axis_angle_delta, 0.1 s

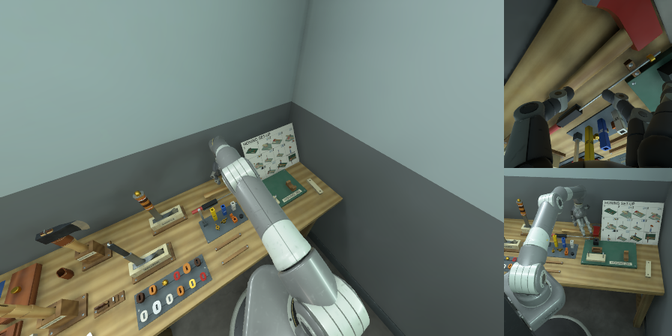R 652 406 79, -12 -1 -99, -14 -99 2, 50, tips 0 -38 176, 30 125 157, 0 36 178, -30 125 157. Base. Camera 20 165 917, 68 7 -73, 10 -99 0

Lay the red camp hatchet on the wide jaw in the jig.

position: 0.3 0.6 0.1; rotation: 0.02 0.03 -1.00 16.8; gripper: 5.1; thumb: 0.0 0.0 0.0; index: 0.0 0.0 0.0; middle: 0.0 0.0 0.0; ring: 0.0 0.0 0.0
base: 0.0 0.0 0.0
